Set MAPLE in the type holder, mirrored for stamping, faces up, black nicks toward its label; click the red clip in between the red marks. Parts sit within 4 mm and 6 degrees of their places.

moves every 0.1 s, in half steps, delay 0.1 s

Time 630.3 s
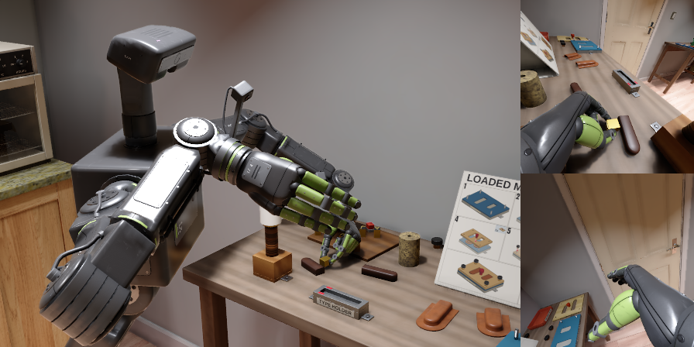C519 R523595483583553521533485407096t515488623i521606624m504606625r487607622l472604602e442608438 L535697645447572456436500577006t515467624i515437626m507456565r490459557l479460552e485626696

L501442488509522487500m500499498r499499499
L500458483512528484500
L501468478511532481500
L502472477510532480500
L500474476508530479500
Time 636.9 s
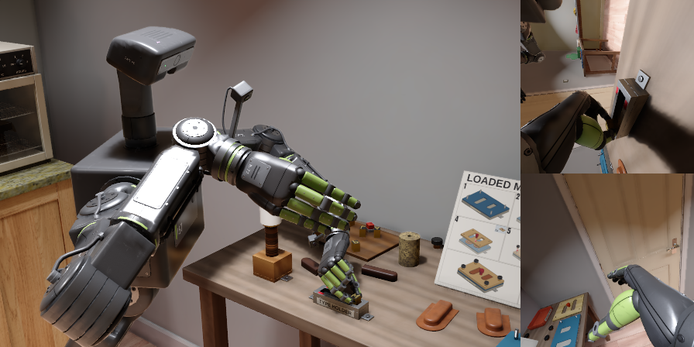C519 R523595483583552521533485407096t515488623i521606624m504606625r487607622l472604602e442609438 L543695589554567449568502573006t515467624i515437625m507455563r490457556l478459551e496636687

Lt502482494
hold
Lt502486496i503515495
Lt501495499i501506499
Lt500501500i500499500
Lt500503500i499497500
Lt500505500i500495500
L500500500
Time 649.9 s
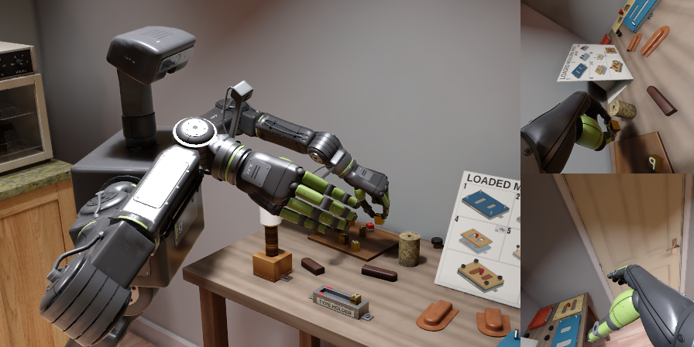C519 R523595483583552521533485407096t515488623i521606624m504606625r487607622l472604602e442608438 L567674651528593523417512554007t515468624i516438625m506455563r490458556l478458551e475619700

L490496476506538499500
L490496476506536499500
L490498473507536500500
L489498470506538502500
L489498470506538502500
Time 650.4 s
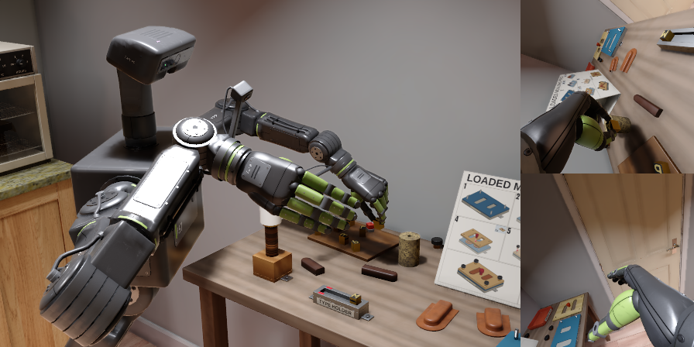C519 R523595483583552521533485407096t515488623i521606624m504606625r487607622l472604602e442608438 L565673643536592516443508582007t515468624i516438625m506455563r490458556l478458551e475619700

L488498472504538501500
L487498471504538501500
L487498471507538500500
L486498468507538500500
L485498467504538501500
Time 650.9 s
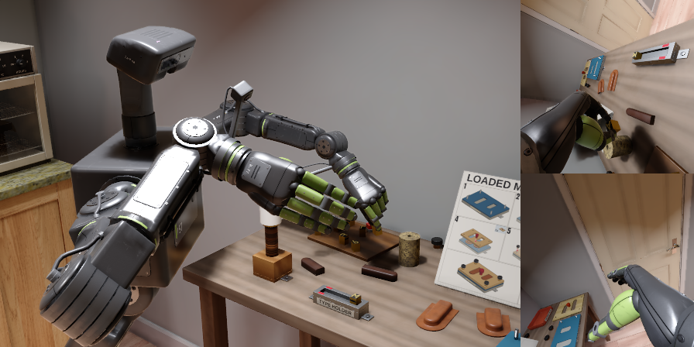C519 R523595483583552521533485407096t515488623i521606624m504606625r487607622l472604602e442608438 L562673636540591509472503596007t515468624i516438625m506455563r490458556l478458551e478620699

L483498468504538501500e522498494
L483496465504536501500t503482494r500499500e523498492
L483496465504536501500e527498490
L480498463505538504500
L479498460505538504500
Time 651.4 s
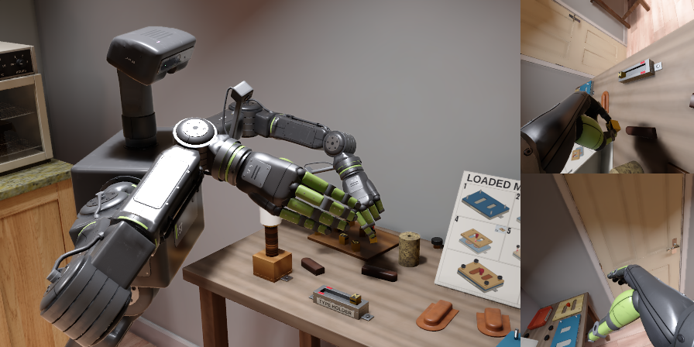C519 R523595483583553521533485407096t515488623i521606624m504606625r487607622l472604602e442609438 L558673627540592499506499600007t516468624i516438625m506455563r490457556l478458551e484620697

L477500456504536505500
L476500455504536508500
L474500454503536510500
L472500450502536511500
L466504441503536512500
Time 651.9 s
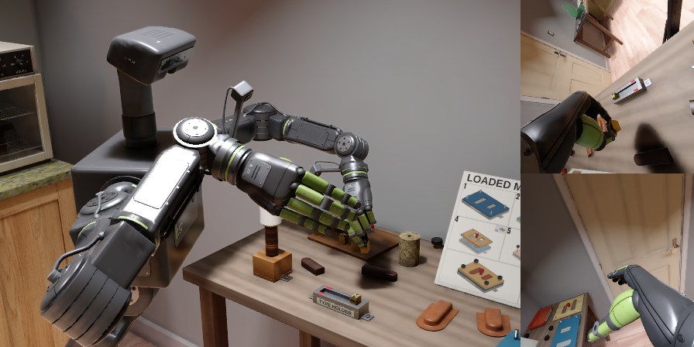C519 R523595483583553521533485407096t515488623i521606624m504606625r487607622l472604602e442608438 L551674614532594489540497592007t516468624i516438625m506455563r490457556l478458551e494621691

L461508435503534512500
L458518428502528514500
L459526426502522511500e549510456
L467538439501514506500
L479542460499506502500
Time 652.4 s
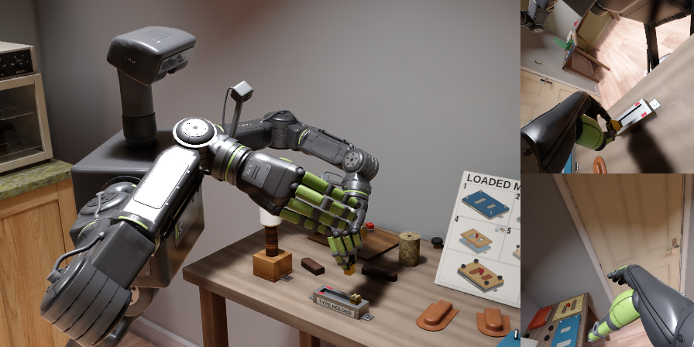C519 R523595483583553521533485407096t515488623i521606624m504606625r487607622l472604602e442608438 L541679596518597485563500577007t516468624i516438625m506455563r490457556l478458551e507624681

L488540482
L495532496
L499516502
L499504502
hold
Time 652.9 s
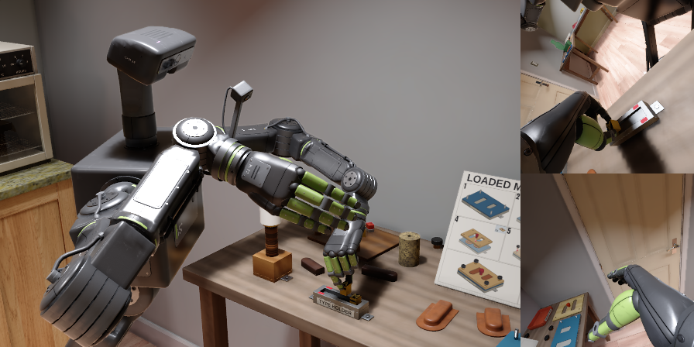C519 R523595483583552521533485407096t515488623i521606624m504606625r487607622l472604602e442608438 L539688592517597485564501577007t516468624i516438625m506455563r490457556l478458551e510628678

hold
L497498500501500498500
L500500500502502497500
L504504498501504496500
L504506498501504496500
L501508498502504497500
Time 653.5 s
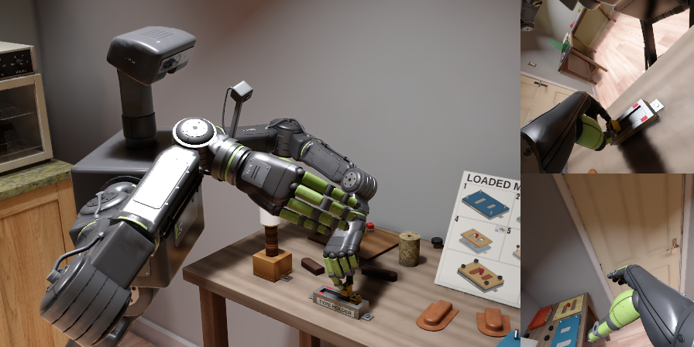C519 R523595483583552521533485407096t515488623i521606624m504606625r487607622l472604602e442608438 L540689592519597485565499576007t516468624i516438625m506455563r490457556l478458551e510629677

L501508498502502497500
L500506500502500497500
L497502500
L496500499
L497502498496500502500
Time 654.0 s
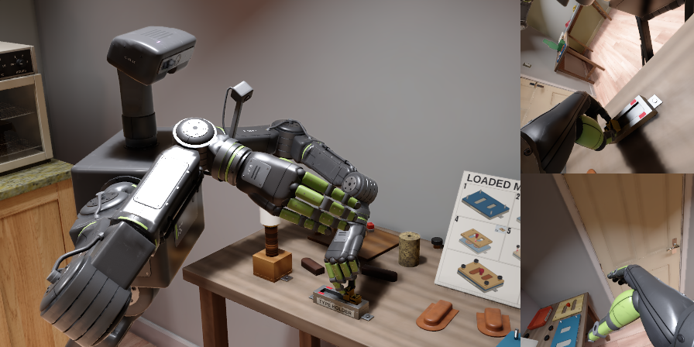C519 R523595483583552521533485407096t515488623i521606624m504606625r487607622l472604602e442608438 L540691592521597487566496575007t516468624i516438625m506455563r490457556l478458551e511629676

L500504500494500505500
L503506502494500505500
L503506502495500504500
L502506501496500502500
L500506500
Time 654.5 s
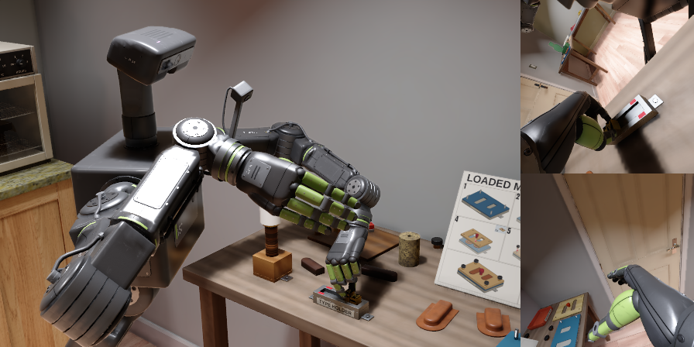C519 R523595483583552521533485407096t515488623i521606624m504606625r487607622l472604602e442608438 L541692591518597483566501575007t516468624i516438625m506455563r490457556l478458551e511631676

L500504500
hold
hold
Lt501486496i502514495
Lt500495499i500506499
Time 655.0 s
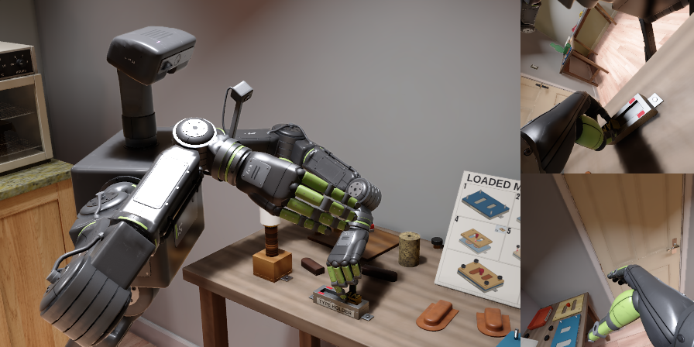C519 R523595483583552521533485407096t515488623i521606624m504606625r487607622l472604602e442608438 L541694591517597482566502575007t516468624i516438625m506455563r490457556l478458551e511632676

Lt500501500i500499500
Lt500503500i500497500
Lt500504500i500496500
hold
Li500498500m500500501r500501501l500500501
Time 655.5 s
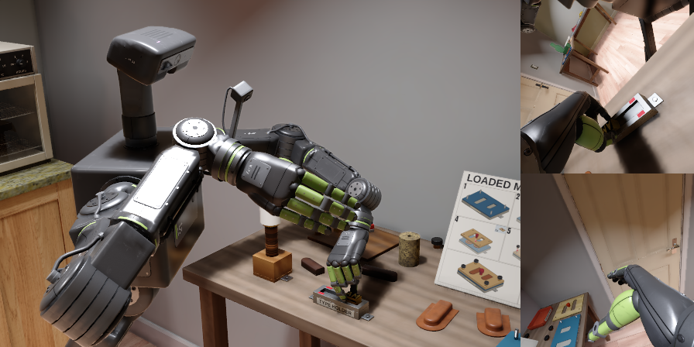C519 R523595483583552521533485407096t515488623i521606624m504606625r487607622l472604602e442608438 L541694591518597482566502575012t515472624i515434626m506455563r490457556l478458551e511632676

Lt500502500m500502504r500502503l500502504
Li500499500m500500506r500501503l500501503
Lr500501506l501502505
L499496502m500500504r500501505l501500503
L499482502m500500502r500500504l500500503
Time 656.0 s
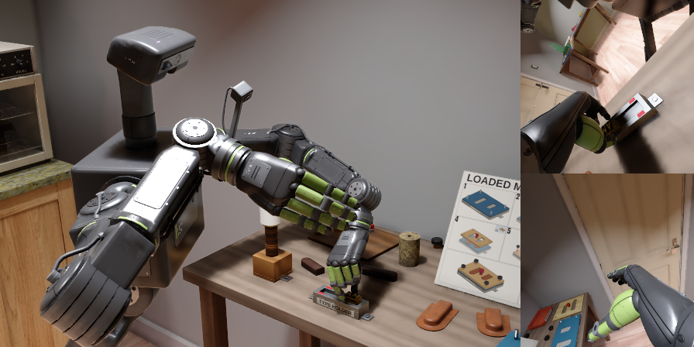C519 R523595483583552521533485407096t515488623i521606624m504606625r487607622l472604602e442608438 L541693591517597482566502575015t515474624i515432626m506455569r490459561l478460556e511632676

L499462502m500500502r500500502l500500502
L504442515498494499500m500500502r500500502e491472516
L509430531498484496500m500500502l501500501e479462529
L517434554497476490500m500500502l501500501
L523452574497470488500m500500502r500501501
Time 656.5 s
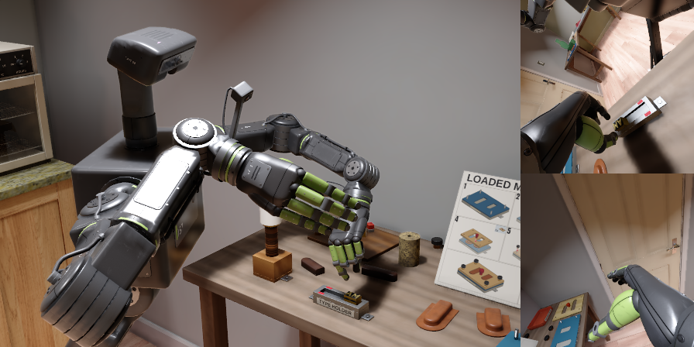C519 R523596483583552521533485407096t515488623i521606624m504606625r487607622l472604602e442609438 L544679597523596483558501581015t515474624i515432626m507456572r490459565l479460559e506625682

L530466585496466485500
L527478589497464483500
L525486592498464486500m500500501
L520492596500464490500
L515496599500462493500
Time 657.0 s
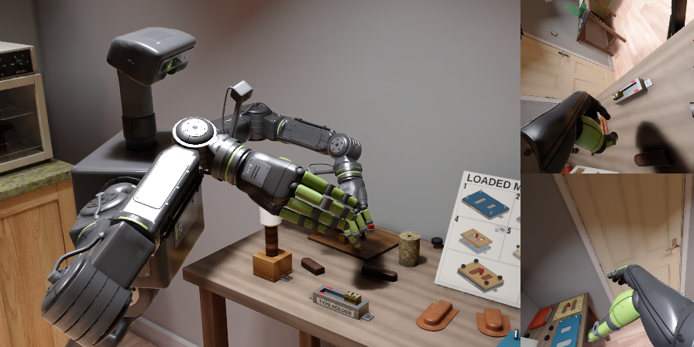C519 R523595483583552521533485407096t515488623i521606624m504606625r487607622l472604602e442609438 L551674619538592489532498595015t515474624i515432626m507456574r490460566l479460559e490622694

L507500599499462494500
L502504600498462499500
L496506598499464504500
L491512597500464507500
L490520592498466506500
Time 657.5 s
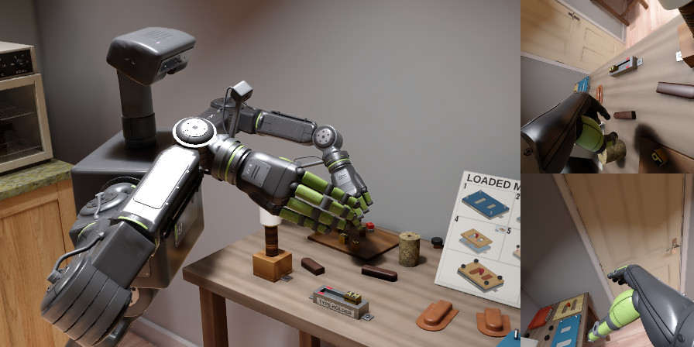C519 R523595483583552521533485407096t515488623i521606624m504606625r487607622l472604602e442609438 L553676649539592503494499600015t515474624i515432626m507456574r490460566l479460559e469618702

L492530576499470504500
L496538556500478503500
L498538533500488500500
L498534516501494498500
L498520506
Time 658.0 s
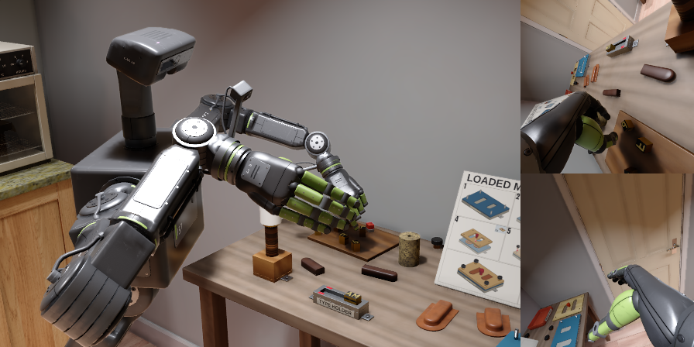C519 R523595484583552521533485407096t515488623i521606624m504606625r487607622l472604602e442609438 L552684662536593509476500597015t515474624i515432626m507456574r490460566l479460559e464617703

hold
hold
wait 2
L500498497
hold
L500498497
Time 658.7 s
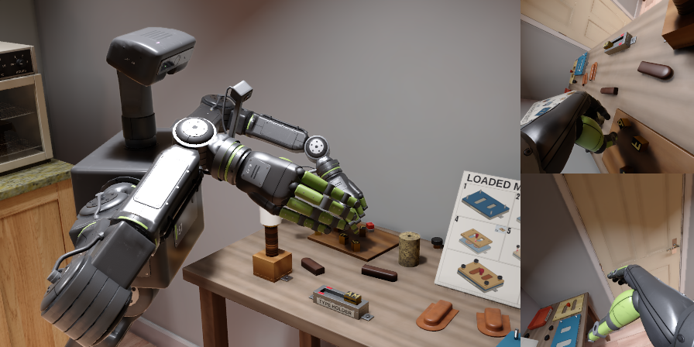C519 R523595483583552521533485407096t515488623i521606624m504606625r487607622l472604602e442609438 L552686663537593509476500597015t515474624i515432626m507456574r490460566l479460559e464617702

hold
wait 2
L502508494
L506518492
L506526492499500502500
L505530494
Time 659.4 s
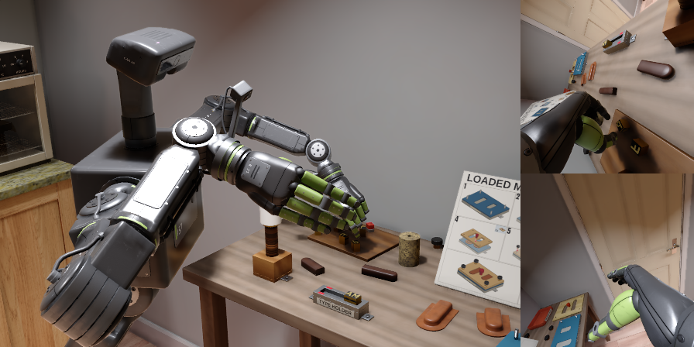C519 R523595483583552521533485407096t515488623i521606624m504606625r487607622l472604602e442609438 L553689662536593509476500597015t515474624i515432626m507456574r490460566l479460559e466618702

L501530496
L498524499
L498518499
L498514499
hold
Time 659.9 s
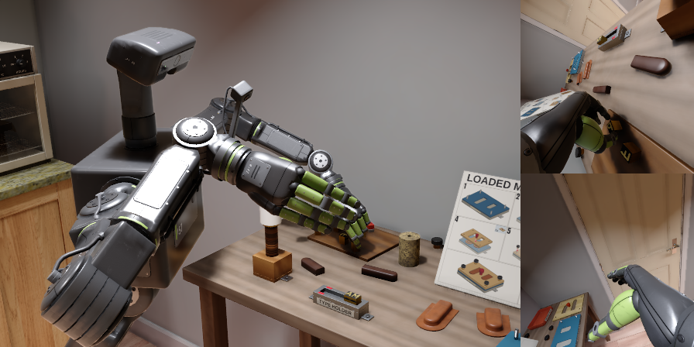C519 R523595483583552521533485407096t515488623i521606624m504606625r487607622l472604602e442609438 L554696661536593509476500597015t515474624i515432626m507456574r490460566l479460559e469619702

hold
hold
Lt500495500i500506500
hold
Li500506500
Lt500496500i501507500
